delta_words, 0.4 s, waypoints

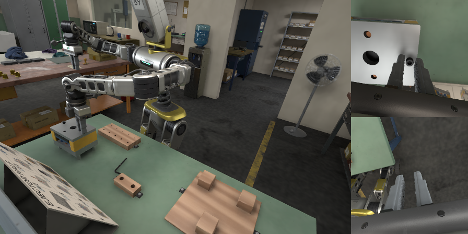R -550 299 1066, 0 100 0, -82 0 57, 17. L -362 454 667, 0 100 0, 77 0 -64, 18. Base. Camera 590, 4 47 88, 100 -9 0

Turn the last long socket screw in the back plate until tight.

R up 1 tipaway 0 L right 0 ccw 52 B500500500
